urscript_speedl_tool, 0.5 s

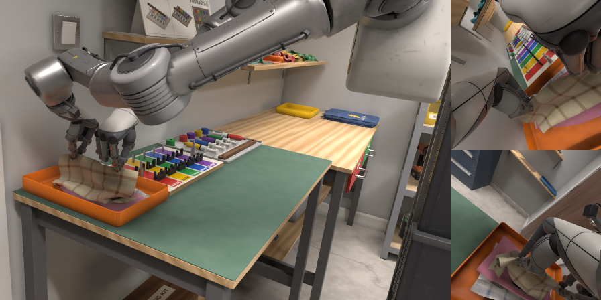R -231 338 856, -9 100 4, -45 0 -89, 0, tips 15 31 134, 20 42 131, 7 49 68, -11 47 60. L -349 338 936, -20 97 10, -45 0 -89, 0, tips 17 -40 135, 18 -54 135, 7 -48 68, -11 -46 60. Base. Camera 434, 3 29 96, 99 -11 0

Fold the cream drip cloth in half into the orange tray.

speedl(in_tool([0.002, 0.030, 0.027, 0.00, 0.00, 0.00]), a=5) # right
rq_move(255) # right
set_thumb([0.000, 0.000, 0.000]) # right
set_index([0.000, 0.000, 0.000]) # right
set_middle([0.000, 0.000, 0.000]) # right
set_ring([0.000, 0.000, 0.000]) # right
speedl(in_tool([0.006, 0.031, 0.027, 0.00, 0.00, 0.00]), a=5) # left
rq_move(254) # left
set_thumb([0.000, 0.000, 0.000]) # left
set_index([0.000, 0.000, 0.000]) # left
set_middle([0.000, 0.000, 0.000]) # left
set_ring([0.000, 0.000, 0.000]) # left
set_base([0.000, 0.000, 0.000])
